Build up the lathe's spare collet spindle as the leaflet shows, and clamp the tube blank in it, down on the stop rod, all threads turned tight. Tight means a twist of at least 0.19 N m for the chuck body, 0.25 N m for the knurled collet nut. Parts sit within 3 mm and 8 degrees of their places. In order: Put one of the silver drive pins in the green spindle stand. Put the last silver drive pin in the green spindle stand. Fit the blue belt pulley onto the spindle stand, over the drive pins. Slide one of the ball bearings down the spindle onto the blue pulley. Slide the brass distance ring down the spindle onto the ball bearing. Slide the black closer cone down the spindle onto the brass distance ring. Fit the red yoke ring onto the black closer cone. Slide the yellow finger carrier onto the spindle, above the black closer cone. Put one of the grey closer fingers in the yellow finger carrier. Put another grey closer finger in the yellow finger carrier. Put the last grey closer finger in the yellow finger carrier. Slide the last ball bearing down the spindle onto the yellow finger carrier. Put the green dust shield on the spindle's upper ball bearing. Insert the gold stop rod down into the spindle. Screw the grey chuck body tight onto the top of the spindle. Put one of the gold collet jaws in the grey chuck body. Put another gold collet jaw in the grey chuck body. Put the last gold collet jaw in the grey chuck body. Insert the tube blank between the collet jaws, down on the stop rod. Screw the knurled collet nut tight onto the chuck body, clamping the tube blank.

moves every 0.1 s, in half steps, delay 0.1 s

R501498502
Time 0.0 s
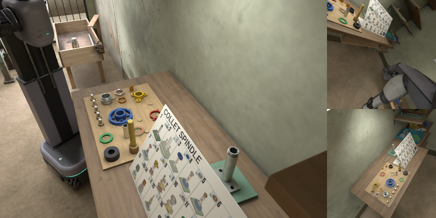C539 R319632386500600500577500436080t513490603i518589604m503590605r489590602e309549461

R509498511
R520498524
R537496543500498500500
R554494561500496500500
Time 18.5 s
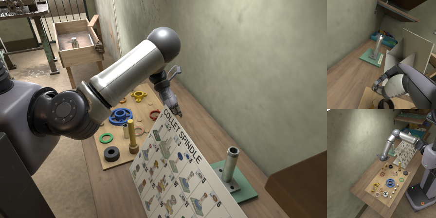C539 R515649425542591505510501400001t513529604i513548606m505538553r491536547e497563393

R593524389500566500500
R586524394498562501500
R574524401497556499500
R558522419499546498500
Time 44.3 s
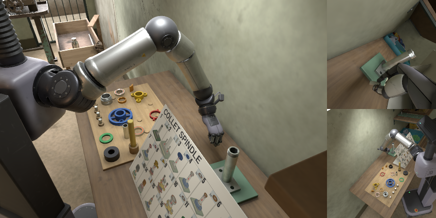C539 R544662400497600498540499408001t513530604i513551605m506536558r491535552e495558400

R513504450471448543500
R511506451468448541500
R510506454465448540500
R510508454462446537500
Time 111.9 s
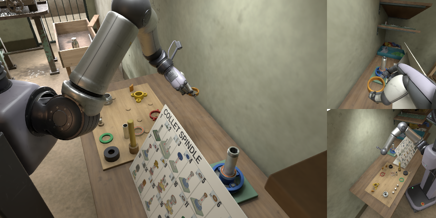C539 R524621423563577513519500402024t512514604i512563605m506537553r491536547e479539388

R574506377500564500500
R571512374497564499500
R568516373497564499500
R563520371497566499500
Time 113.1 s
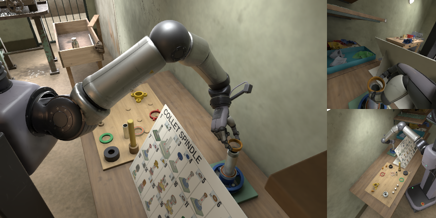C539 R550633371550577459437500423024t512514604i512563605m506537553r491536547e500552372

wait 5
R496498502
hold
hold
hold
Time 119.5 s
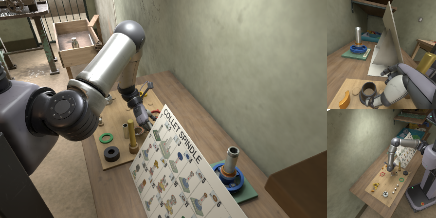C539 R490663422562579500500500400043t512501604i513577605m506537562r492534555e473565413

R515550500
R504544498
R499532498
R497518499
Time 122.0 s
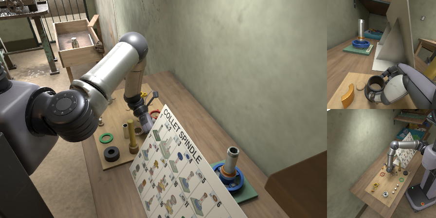C539 R494673421561579500501499400025t513512605i513564605m506537559r492534553e474574415

R500432500m500500497r500500498
R509408500500502500500r500500498e506426469
R524386500500506500500
R544376500500510500500m500500498r500501498
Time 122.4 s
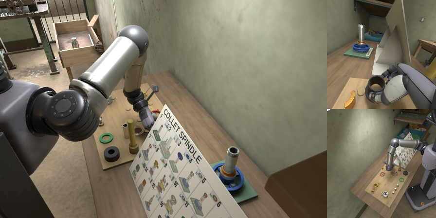C539 R495664422561579500501500400025t512513604i512564605m506537556r492534550e475566413

R562374496500512500500
R578382494500512500500
R590390486499514498500m500501498r500501498
R598398478499516498500
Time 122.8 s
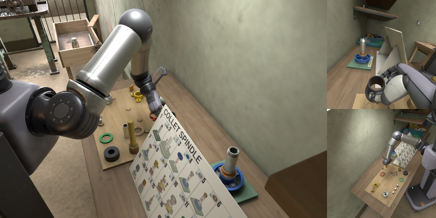C539 R504645422561579497495500400025t512513604i512564605m506537554r492535549e479553403

R604406469499518498500
R607416455499518498500
R608426443499518498500
R605438427499520498500
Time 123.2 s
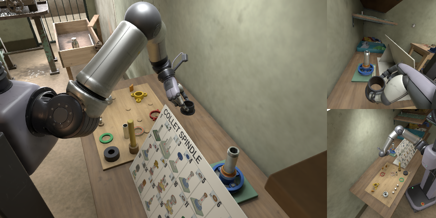C539 R520629417560579491486500401025t512513604i512564605m506538553r491536547e485547391

R600452414499520498500
R591468400499522498500
R581482387500522500500
R566498378500520500500
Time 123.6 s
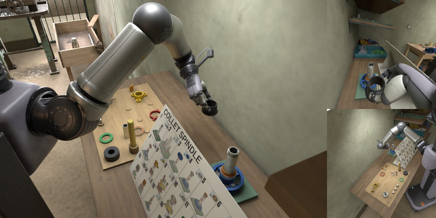C539 R538621404559579484475500403025t512513604i512564605m506538553r491536547e491545380

R552512372499520498500e523496435
R536524374499518498500e513494450
R524532386499516498500e501490478
R512534409500512500500e492492501
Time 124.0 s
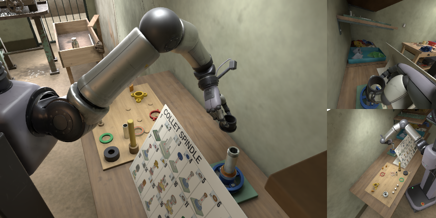C539 R548622384557579478464500407025t512513604i512564605m506538553r491536547e495545369

R505530437500508500500e490494513
R498522461
R496512480
hold
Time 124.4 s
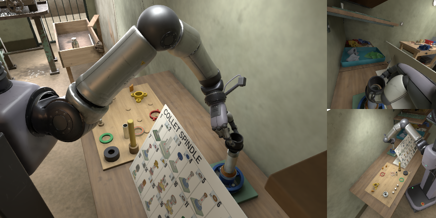C539 R550628372556579475459500409025t512513604i512564605m506538553r491536547e494543370

R497500497
hold
hold
R498504501498502495500
R497510499496502491500
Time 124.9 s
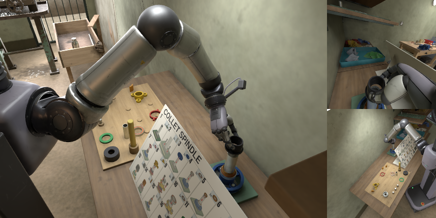C539 R549629370556579475459500409025t512513604i512564605m506538553r491536547e494543370

R497514499496502491500
R498516501
R498516501
R497520499
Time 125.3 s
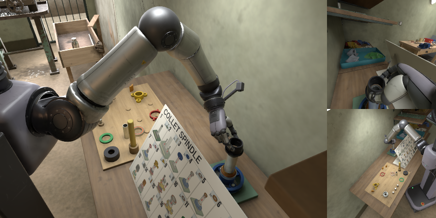C539 R550631370559576472458500409025t512513604i512564605m506538553r491536547e495545372

R497534499
R497550499
R498568501
R498580501
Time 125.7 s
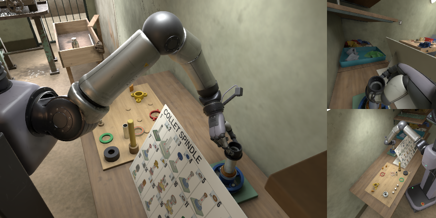C539 R550636370559576472458500409025t512513604i512564605m506538553r491536547e497548374

R497580499
R497574499
R497556499
R497536499
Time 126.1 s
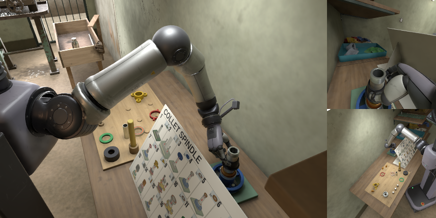C539 R550649370559576472458499409025t512513604i512564605m506538553r491536547e502557377

R497518499
hold
hold
hold
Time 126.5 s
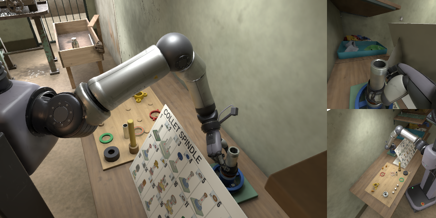C539 R550654370559576472458500409025t512513604i512564605m506538553r491536547e503561378

Rt501517497i502483497
R498498501t500506499i501494499
R498496501t500499500i500501500
R496492502t500498500i500502500
R491486504t500497500i500503500
R480478509t500496500i500504500
R467464515499498498500t500490500i500511500m500499504r500499504
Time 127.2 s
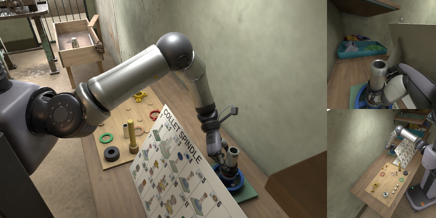C539 R550654370559576472458500409029t512510604i512566605m506538553r491536547e503560378

R458448528500494500500t500485500i500516500m500500505r500498505
R456436554502476499500t501488500i501513500m500500506r500499507
R458432582502456499500m500500505
R462438607499440498500m500500504r500500503
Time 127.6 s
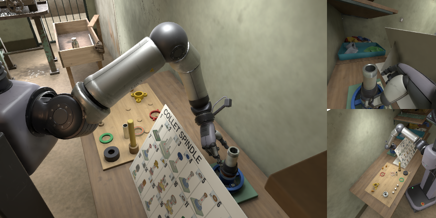C539 R544647375560576475461500408050t512497605i512582605m506537557r492534552e499553378

R465448618499432498500m500499503r500500502
R464460626499430498500
R460470627500428500500m500500502
R453480626500426500500
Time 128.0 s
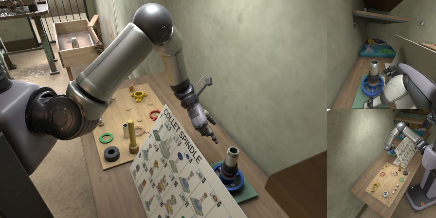C539 R539638393566575497496500400052t513495604i513583605m506537561r492534555e490545383

R449488626500424500500
R440496621501424497500
R432504618501424497500
R424514610502424499500
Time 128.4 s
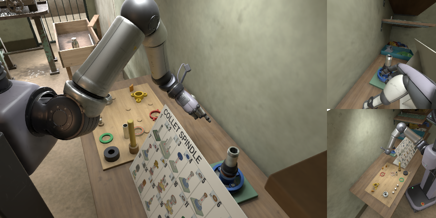C539 R531635415561575524537500407052t513495604i513583605m506537563r492534555e483542388

R418524605502424499500
R411534595502424499500
R405542586502424499500
R399550578501428502500
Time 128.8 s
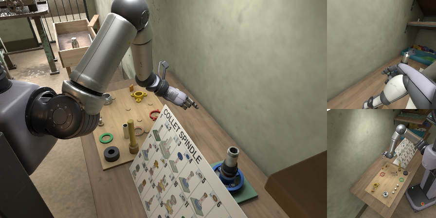C539 R518639433547574548572500430053t513495604i513583605m506537563r492534555e477542395

R398560570501430502500
R397570559501432502500
R399576549502436499500
R411578535503446501500
